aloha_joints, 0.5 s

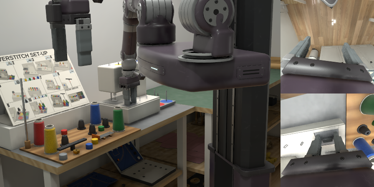R joints 93 73 15 61 0 31 -39, 36 -671 101, 0 0 -100, 81 59 0, 38. L joints -1 11 1 123 0 45 25, 373 180 433, 0 0 -100, -40 92 0, 94. Torso joints 937. Base. Camera 451 1006 537, -26 -94 -23, -96 27 -3
[-0.020, 0.197, 0.015, 2.148, -0.001, 0.782, 0.429, 1.00, 1.620, 1.270, 0.258, 1.072, -0.004, 0.537, -0.678, 0.40, 0.937, 0.000, 0.000, 0.000]

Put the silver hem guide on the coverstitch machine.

[-0.021, 0.201, 0.007, 2.153, -0.001, 0.782, 0.430, 1.00, 1.604, 1.112, 0.385, 1.115, -0.006, 0.524, -0.660, 0.40, 0.937, 0.000, 0.000, 0.000]
